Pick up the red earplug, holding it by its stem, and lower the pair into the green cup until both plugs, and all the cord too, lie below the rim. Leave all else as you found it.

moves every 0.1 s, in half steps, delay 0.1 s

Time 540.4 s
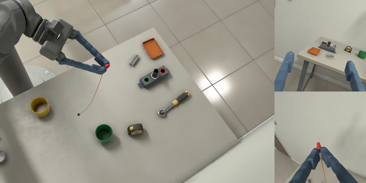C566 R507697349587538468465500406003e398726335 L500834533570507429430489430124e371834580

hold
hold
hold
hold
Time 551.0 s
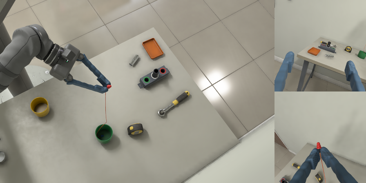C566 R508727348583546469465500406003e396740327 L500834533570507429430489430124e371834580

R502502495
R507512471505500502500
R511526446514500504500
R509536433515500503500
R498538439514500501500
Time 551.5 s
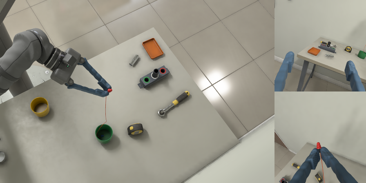C566 R509729344582548470464503407003e395741326 L500834533570507429430489430124e371834580

R479538459510500497500
R463538479508500493500
R450540500501500490500
R445540517499500489500
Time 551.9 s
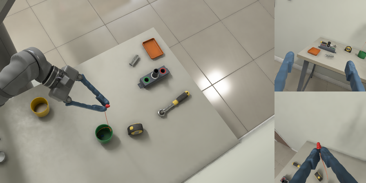C566 R507736335583549474465510407003e389748322 L500834533570507429430489430124e371834580

R449540531494502490500
R455542539493502492500
R465542545492500493500
R472538545491500496500
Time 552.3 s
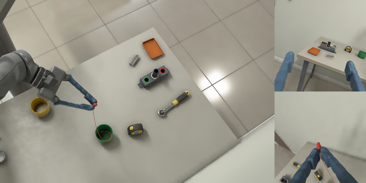C566 R498743340586543471464510407003e380754318 L500834533570507429430489430124e371834580

R484526532494500497500
R493514516
hold
hold
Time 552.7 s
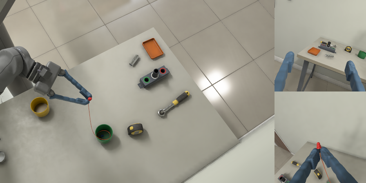C566 R494748346587539470464507407003e378756317 L500834533570507429430489430124e371834580

hold
hold
hold
hold
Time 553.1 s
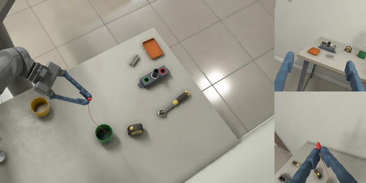C566 R494749346587539470464507407003e378756317 L500834533570507429430489430124e371834580

hold
hold
hold
hold
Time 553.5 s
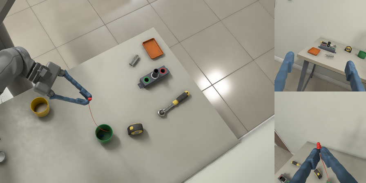C566 R494749346587539470465507407003e378756317 L500834533570507429430489430124e371834580

hold
hold
hold
hold
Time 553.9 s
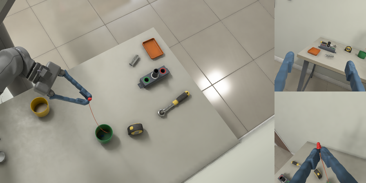C566 R494749346587539470465507407003e378756317 L500834533570507429430489430124e371834580

hold
hold
hold
hold
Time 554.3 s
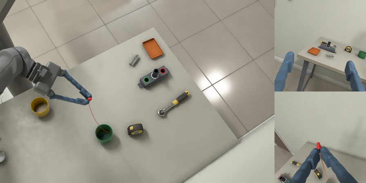C566 R494749346587539470465507407003e378756317 L500834533570507429430489430124e371834580

hold
hold
hold
hold
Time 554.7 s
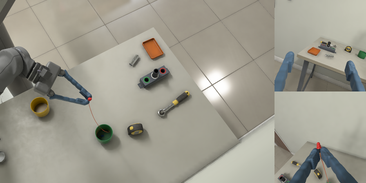C566 R494749346587539470465507407003e378756317 L500834533570507429430489430124e371834580

hold
hold
hold
hold
R507520505499500503500
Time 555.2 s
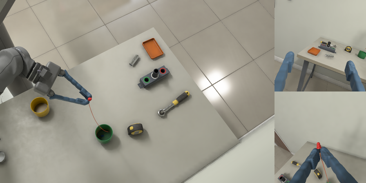C566 R494749346587539470465507407003e378756317 L500834533570507429430489430124e371834580

R514540508498500505500
R516556507
R508558507
R504558516497500502500
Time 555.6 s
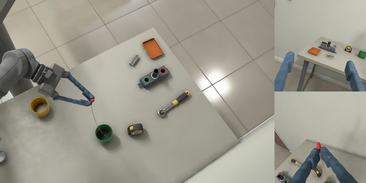C566 R496755347586541469464505407003e380758317 L500834533570507429430489430124e371834580

R506556531493500504500e514502504
R514552550488500507500e527462512
R522548556484500509500e538418522
R537548550483500511500e552414533
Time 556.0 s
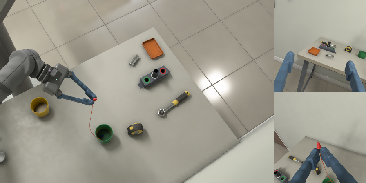C566 R498765353585541467464500407003e382758318 L500834533570507429430489430124e371834580

R548550537486500517500e563436536
R557552521493500520500e569466537
R561550507497502523500
R561550491504502523500
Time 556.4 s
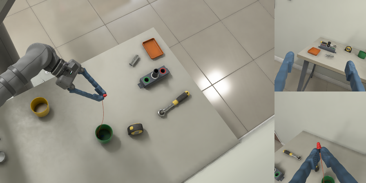C566 R506774359580547464465489407003e393746324 L500834533570507429430489430124e371834580

R557552475508502523500
R547552460513502520500
R534550449517502514500
R518550442522500506500
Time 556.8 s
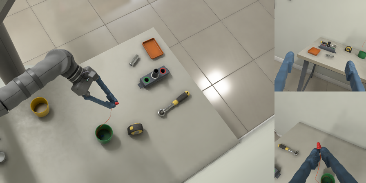C566 R516783354572560465465489407003e401747328 L500834533570507429430489430124e371834580

R504548438522500499500
R497536454
R498518476507500496500
hold
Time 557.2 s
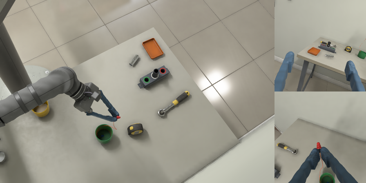C566 R517791345572564472465499406003e397754324 L500834533570507429430489430124e371834580

hold
hold
hold
hold
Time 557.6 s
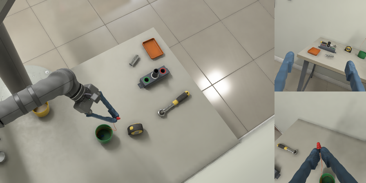C566 R517791345572563472464500407003e397755324 L500834533570507429430489430124e371834580

hold
hold
hold
hold
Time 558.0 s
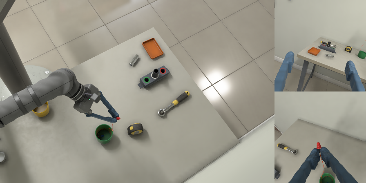C566 R517791345572563472464500407003e397755324 L500834533570507429430489430124e371834580

hold
hold
hold
hold
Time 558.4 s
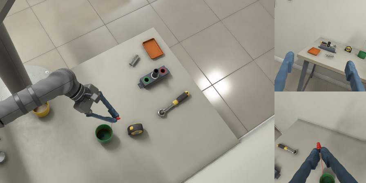C566 R517791345572563472464500407003e397755324 L500834533570507429430489430124e371834580

hold
hold
hold
hold
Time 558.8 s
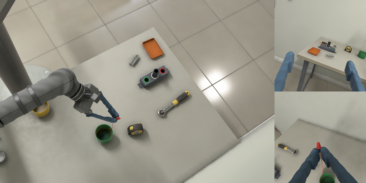C566 R517791345572563472464500407003e397755324 L500834533570507429430489430124e371834580

hold
hold
hold
hold
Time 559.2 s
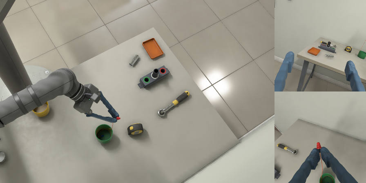C566 R517791345572563472464500407003e397755324 L500834533570507429430489430124e371834580

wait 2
R483520482501500502500
R465540467502500503500
R446556461502500503500
R440558474502500503500
R436558492502500503500
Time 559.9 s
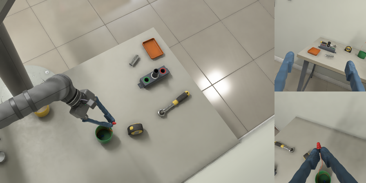C566 R512797340571564473464500407003e391758321 L500834533570507429430489430124e371834580

R436558508502500503500
R444558527503500505500
R453560542e488510495
R473560554501500506500
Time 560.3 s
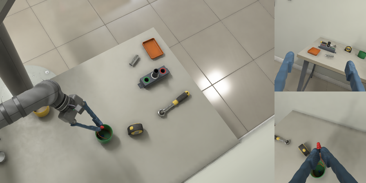C566 R501807341570566474464500407003e382762317 L500834533570507429430489430124e371834580

R490560560
R512558559502500508500
R530560554503500510500
R547558540503500510500
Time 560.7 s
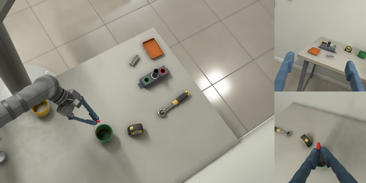C566 R498818351568568474464500407003e387764319 L500834533570507429430489430124e371834580

R556560526503500510500
R559558508505500509500
R557558491506500510500
R549558473505500513500
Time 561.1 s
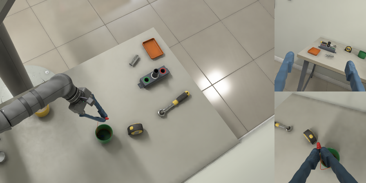C566 R508828356563573475464500407003e399768324 L500834533570507429430489430124e371834580

R535560460506498515500
R517560452507498517500
R499560453508500518500e505510504
R483560466509500520500
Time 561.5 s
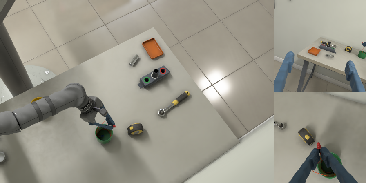C566 R515839350556580479465500406003e405772327 L500834533570507429430489430124e371834580

R472564483508500523500
R467564502509500525500
R469560515509500525500
R477552520509500525500
